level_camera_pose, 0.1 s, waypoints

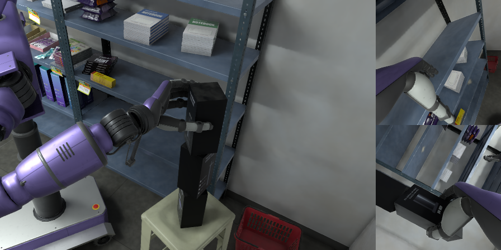R 99 662 865, 96 21 20, -21 2 98, 106, tips 27 16 218, 37 148 220, 7 148 219, -22 147 213, -49 154 191. L -376 367 1598, 0 100 0, -88 0 -48, 168, tips 26 19 216, 37 -182 218, 7 -183 219, -22 -184 213, -49 -181 180. Camera 1141, 5 64 77, 100 -8 0
R525666466596521520479502598106t500500500i500500500m500500500r500500500l500500500 L406592649500600500412500452168t500500500i500500500m500500500r500500500l500500500

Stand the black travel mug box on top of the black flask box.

R525666467596521520479502598110t500498500i500503500m500503500r500504500l501501500
